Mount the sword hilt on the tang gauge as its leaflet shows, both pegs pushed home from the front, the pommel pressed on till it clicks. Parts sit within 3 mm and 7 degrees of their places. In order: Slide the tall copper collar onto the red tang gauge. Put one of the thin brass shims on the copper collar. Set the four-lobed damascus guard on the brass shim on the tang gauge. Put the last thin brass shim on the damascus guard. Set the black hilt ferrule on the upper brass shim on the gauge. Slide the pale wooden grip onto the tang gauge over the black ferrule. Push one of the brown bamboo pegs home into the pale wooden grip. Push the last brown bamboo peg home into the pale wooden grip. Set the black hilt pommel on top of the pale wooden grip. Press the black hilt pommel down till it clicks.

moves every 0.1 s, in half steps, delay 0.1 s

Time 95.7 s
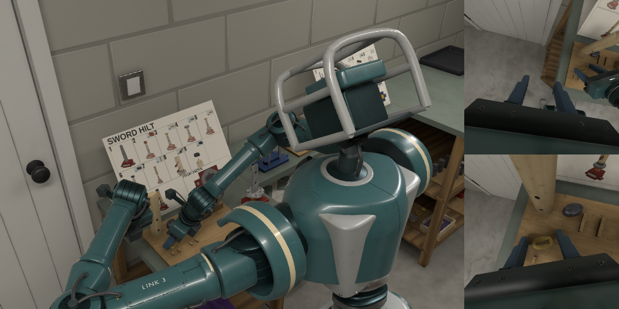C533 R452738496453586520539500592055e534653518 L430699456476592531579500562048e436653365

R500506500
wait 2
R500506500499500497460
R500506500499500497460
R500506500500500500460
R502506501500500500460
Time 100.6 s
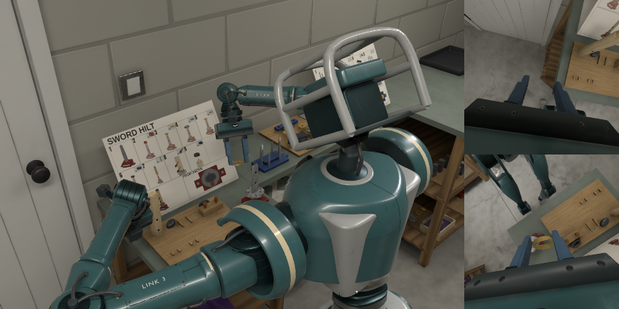C533 R504695536516586452405500468040e568646542 L430699456476592531579500562048e436653365

R538502534500462500500
R538504534500462500500e499480497
R535504532501466498500
R519502518501478498500
R506502506500492500500
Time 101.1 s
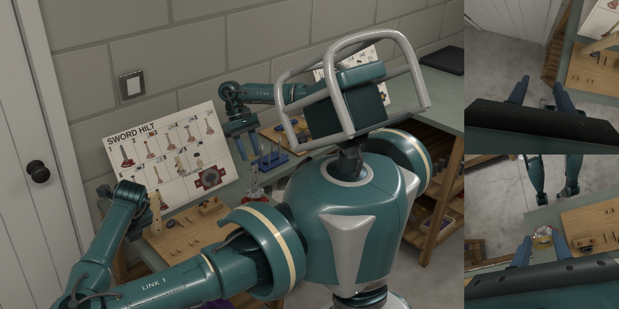C533 R514696545532586460421501439040e568643542 L430699456476592531579500562048e436654365

hold
R500500500
R502500497
R511500485
R519502474
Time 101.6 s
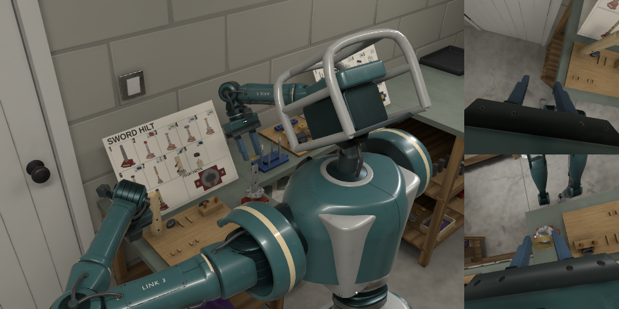C533 R515696544532586460422501438040e568643542 L430699456476592531579500562048e436654365

R518506476
R511512485500500500500
R504516493
R503518499
R502516501
